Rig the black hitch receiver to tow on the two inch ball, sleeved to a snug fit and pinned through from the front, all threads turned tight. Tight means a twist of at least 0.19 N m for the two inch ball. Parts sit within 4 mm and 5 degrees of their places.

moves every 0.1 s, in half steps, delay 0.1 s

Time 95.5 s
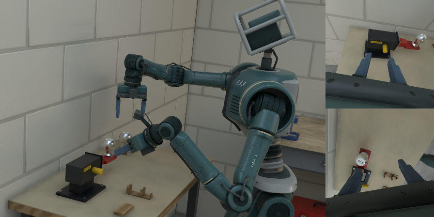C514 R481627702500600498598501521085e522592763 L479637630429557542550499586040e573654595

hold
R500500500
hold
hold
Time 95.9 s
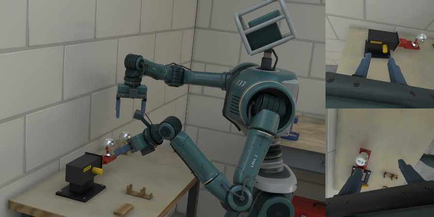C514 R481627702500600498598501521085e522592763 L479637630429557542550499586040e574654595

hold
hold
hold
hold
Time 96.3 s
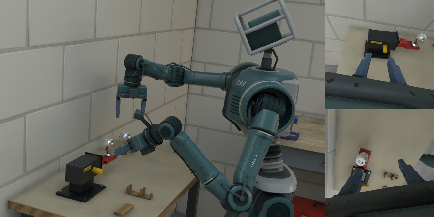C514 R481627702500600498598501521085e522592763 L479637630429557542550499586040e574654595

done
